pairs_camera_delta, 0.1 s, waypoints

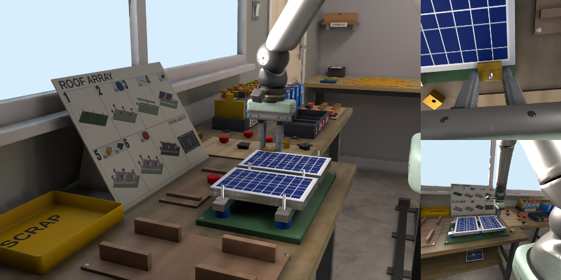R 151 19 1132, 1 97 26, -91 -10 40, 29. Base. Camera 1197, -1 -97 -26

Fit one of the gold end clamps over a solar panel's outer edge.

position x=+1 y=+0 z=+1 rotation rx=+0.1 ry=+0.0 rz=+0.0 grip=+17 | base forward=-1 left=+0 turn_left=+0.0
